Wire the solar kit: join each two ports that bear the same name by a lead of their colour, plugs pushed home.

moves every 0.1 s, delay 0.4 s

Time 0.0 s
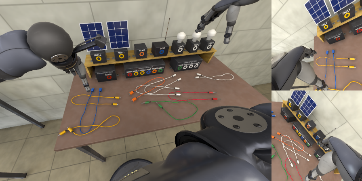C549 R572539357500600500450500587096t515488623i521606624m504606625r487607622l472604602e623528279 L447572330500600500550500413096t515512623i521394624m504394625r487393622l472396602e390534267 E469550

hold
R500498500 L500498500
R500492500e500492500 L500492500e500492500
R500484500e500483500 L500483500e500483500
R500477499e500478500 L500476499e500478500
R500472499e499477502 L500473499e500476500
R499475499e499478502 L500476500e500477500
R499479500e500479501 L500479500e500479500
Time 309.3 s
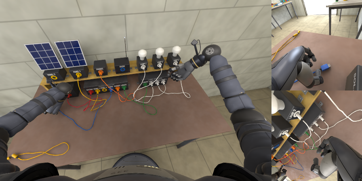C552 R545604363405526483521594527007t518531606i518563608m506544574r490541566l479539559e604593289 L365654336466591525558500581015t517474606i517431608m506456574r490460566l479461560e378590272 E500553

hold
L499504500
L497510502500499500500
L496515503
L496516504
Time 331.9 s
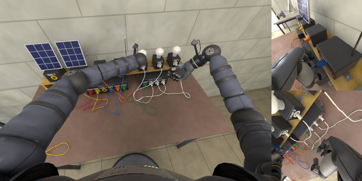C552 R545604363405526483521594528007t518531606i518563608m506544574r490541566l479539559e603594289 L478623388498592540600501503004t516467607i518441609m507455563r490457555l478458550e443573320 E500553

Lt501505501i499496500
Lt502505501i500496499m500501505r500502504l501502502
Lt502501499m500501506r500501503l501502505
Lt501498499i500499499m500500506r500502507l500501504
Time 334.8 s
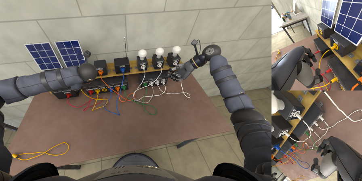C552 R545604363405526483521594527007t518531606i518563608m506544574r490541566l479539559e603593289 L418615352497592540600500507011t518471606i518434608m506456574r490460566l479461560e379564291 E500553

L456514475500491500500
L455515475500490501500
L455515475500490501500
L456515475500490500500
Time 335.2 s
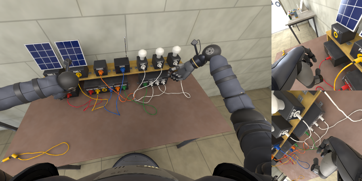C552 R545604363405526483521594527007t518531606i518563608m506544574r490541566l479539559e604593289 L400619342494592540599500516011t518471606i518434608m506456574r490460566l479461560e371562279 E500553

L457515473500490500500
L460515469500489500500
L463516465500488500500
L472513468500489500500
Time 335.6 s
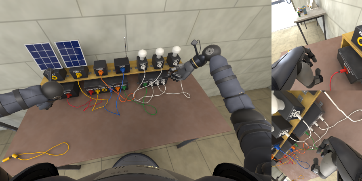C552 R545604363405526483521594527007t518531606i518563608m506544574r490541566l479539559e604594289 L378627330487591538595500532011t518471606i518434608m506456574r490460566l479461560e363559261 E500553

L483509476500492500500
L490506483500494500500
L494504488500496500500
L497502493
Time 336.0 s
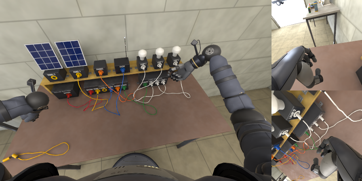C552 R545604363405526483521594527007t518531606i518563608m506544574r490541566l479539559e604594289 L363633317481591536588500547011t518471606i518434608m506456574r490460566l479461560e360555250 E500553

L499501498500499500500
hold
hold
hold
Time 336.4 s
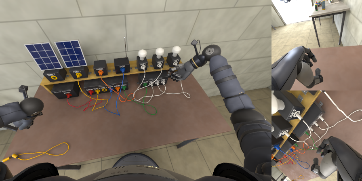C552 R545604363405526483521594527007t518531606i518563608m506544574r490541566l479539559e603594289 L359635311479591535585500552011t518471606i518434608m506456574r490460566l479461560e360553247 E500553

hold
L500499500
hold
L500499500
hold
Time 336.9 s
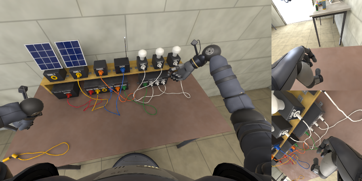C552 R545604363405526483521594527007t518531606i518563608m506544574r490541566l479539559e603594289 L359635311478591535585500553011t518471606i518434608m506456574r490460566l479461560e360553247 E500553

hold
hold
L500500500
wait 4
Le500501499
hold
Le501500500
Le501500500
Le501501500
Le501501500
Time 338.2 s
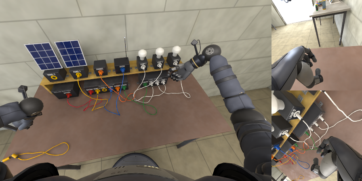C552 R545604363405526483521594527007t518531606i518563608m506544574r490541566l479539559e603593289 L359635311479591535585500553011t518471606i518434608m506456574r490460566l479461560e360553247 E500553

Le501500500
Le501500500
Le501501500
Le501501499
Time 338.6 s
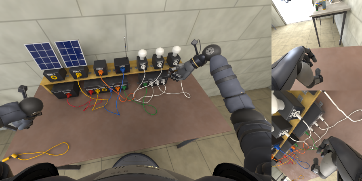C552 R545604363405526483521594527007t518531606i518563608m506544574r490541566l479539559e604593289 L359635311479591535585500553011t518471606i518434608m506456574r490460566l479461560e360553247 E500553

Le501501499
Le501500500
Le501500500
Le501501500
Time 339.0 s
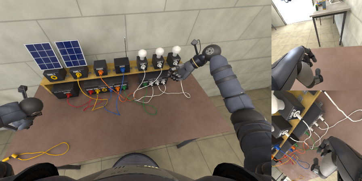C552 R545604363405526483521594527007t518531606i518563608m506544574r490541566l479539559e604593289 L359635311479591535585500553011t518471606i518434608m506456574r490460566l479461560e360553247 E500553

Le501501499
Re500500501 Le505546473
Le511568463
hold
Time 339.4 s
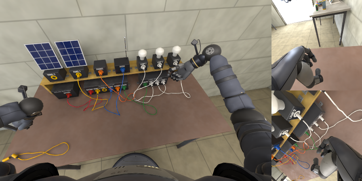C552 R545604363405526483521594527007t518531606i518563608m506544574r490541566l479539559e604593289 L359635311478591535585500553011t518471606i518434608m506456574r490460566l479461560e360553246 E500553

hold
hold
hold
hold
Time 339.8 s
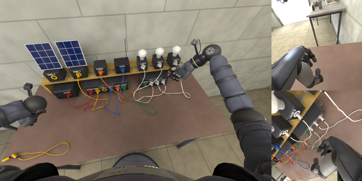C552 R545604363405526483521594527007t518531606i518563608m506544574r490541566l479539559e604594289 L364635316481591536588499547011t518471606i518434608m506456574r490460566l479461560e360558248 E500553

L492500488500496501500e501502489
L495504485501494501500
L491508473500490501500
L487510463500488500500
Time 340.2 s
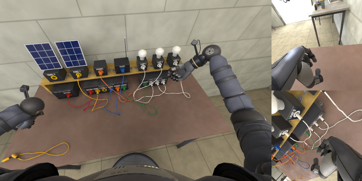C552 R545604363405526483521594527007t518531606i518563608m506544574r490541566l479539559e604594289 L359635311479592534585500552011t518471606i518434608m506456574r490460566l479461560e362570238 E500553

L485511457501487500500e512517463
L484512455501486501500e521531456
L484512455500485501500e529539456
L485512455500485501500e534539460
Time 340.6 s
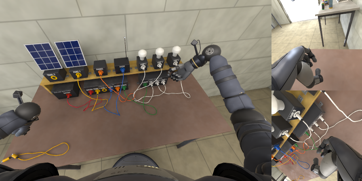C552 R545605363405526483521594527007t518531606i518563608m506544574r490541566l479539559e603594288 L355638300474591532578500563011t518471606i518434608m506456574r490460566l479461560e363572229 E500553

L485512456500485501500e534532466
L485513457499485502500e533527472
L487514463499487502500e528522480
L490516470500489501500e525521487
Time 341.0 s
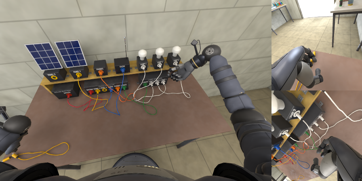C552 R545604363405526483521594527007t518531606i518563608m506544574r490541566l479539559e604594289 L348642283468591527565500576011t518471606i518434608m506456574r490460566l479461560e371583214 E500553

L494517483500493500500e517516495
L498516495500497500500
L500509500
hold
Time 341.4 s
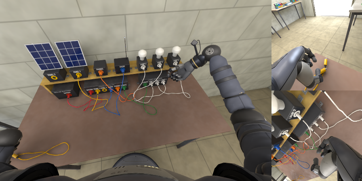C552 R545604363405526483521594527007t518531606i518563608m506544574r490541566l479539559e603593289 L342648266462590520548501588011t518471606i518434608m506456574r490460566l479461560e385595202 E500553

hold
L501505505501499501500
L502510510501497502500
L503514513502497503500e507517515
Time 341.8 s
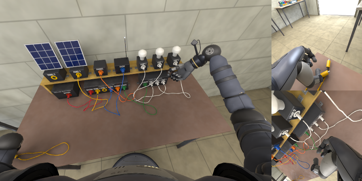C552 R545604363405526483521594527007t518531606i518563608m506544574r490541566l479539559e604594289 L341653262461590518544501590011t518471606i518434608m506456574r490460566l479461560e390599200 E500553

L502515513502497502500e513521515
L501514509501498501500e513519512
L500510504501499501500e510513507
L500507501e509509503
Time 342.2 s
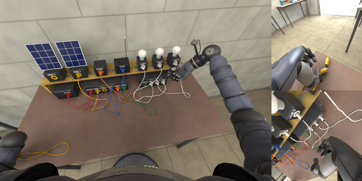C552 R545604363405526483521594527007t518531606i518563608m506544574r490541566l479539559e603594289 L341656265459589518541501591011t518471606i518434608m506456574r490460566l479461560e390601203 E500553

L499504500e508507503
hold
hold
hold
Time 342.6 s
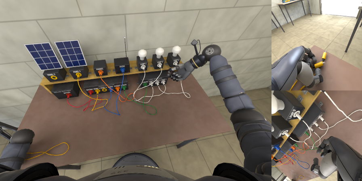C552 R545604363405526483521594527007t518531606i518563608m506544574r490541566l479539559e603593289 L342662269457588519539500592011t518471606i518434608m506456574r490460566l479461560e396610208 E500553

Lt500495500i501505500
hold
Li500505500
Li500505500
L500500500t500499500i500505500
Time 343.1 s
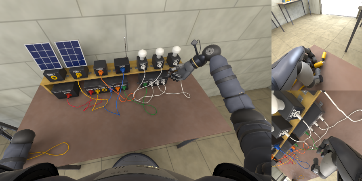C552 R545604363405526483521594527007t518531606i518563608m506544574r490541566l479539559e603594289 L341662268457588519539500592009t518470606i518435608m506456574r490460566l479461560e397611208 E500553

Li500501500
Lt501493496i502508495m500500499r500500499l500500499
Lt502484491i504516490m500500497r500500497l500500497
Lt502479487i504521486
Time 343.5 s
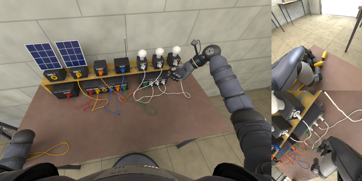C552 R545604363405526483521594527007t518531606i518563608m506544574r490541566l479539559e603594289 L341662269457588519539500592003t518467607i518441609m506456574r490460566l479461560e397611208 E500553

Lm500500497r500500497l501500497
Lm500500497r500500497
Lt503480488m500500497l501499498
Li504520487m500500497r500500497l500500498
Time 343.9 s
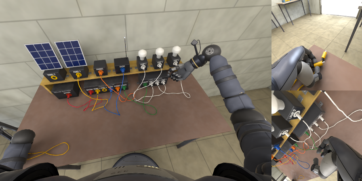C552 R545604363405526483521594527007t518531606i518563608m506544574r490541566l479539559e604594289 L341662269457588519539500592000t518465605i519444607m506456572r490460563l479461557e397611208 E500553

hold
Li504521486m500500497r500499497l500500498
L500495500
L500485500t503480487m500500497r499499498l500499498
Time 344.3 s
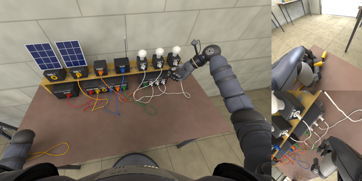C552 R545604363405526483521594527007t518531606i518563608m506544574r490541566l479539559e603594289 L341662269457588519539500592000t517464605i519443608m506456568r491460560l479460555e397611208 E500553

L504473503499502500500
L509464508499505500500e491491497
L515460513500507500500m500499499r500498499l500499499e490490498
L521461517500509499500e490492501
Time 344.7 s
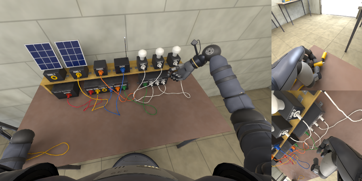C552 R545604363405526483521594527007t518531606i518563608m506544574r490541566l479539559e604593289 L342660269457588519539500592000t517464605i519443608m506456565r490459557l479460552e397610208 E500553

L525469519500511499500e491495503
L528481520500513500500
L531489521499514500500e516517508
L535494523499515499500e527526512
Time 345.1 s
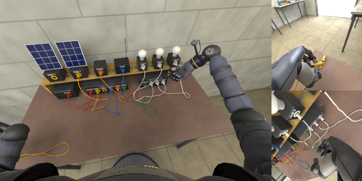C552 R545605363405526483521594527007t518531606i518563608m506544574r490541566l479539559e603594289 L348644274459588522548500588000t517464605i519443608m506455563r490457556l478459551e393607207 E500553

L539498526500516499500e520520511
L541500527500517500500e511513510
L541501526500517500500e510511511
L540501526500517499500e506508513
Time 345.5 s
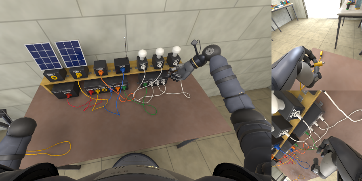C552 R545604363405526483521594527007t518531606i518563608m506544574r490541566l479539559e604594289 L362637283465589529565500576000t517464605i519443608m506455563r490457556l478458551e397612211 E500553

L540500527500517499500e501506515
L540500527500517500500e501507517
L541500526500517500500e515513516
L541501526500518499500e530519514
